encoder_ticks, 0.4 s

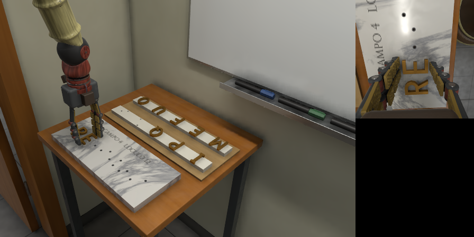R joints -3 40 28 94 -1 18 109, 568 31 43, -1 0 -100, -96 27 1, 57. Torso joints 318. Camera 16 -576 633, 73 38 -56, 48 -88 2
2010,2507,2367,3112,2042,2257,3290,57,318

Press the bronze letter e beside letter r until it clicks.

2010,2498,2366,3118,2041,2260,3292,57,318
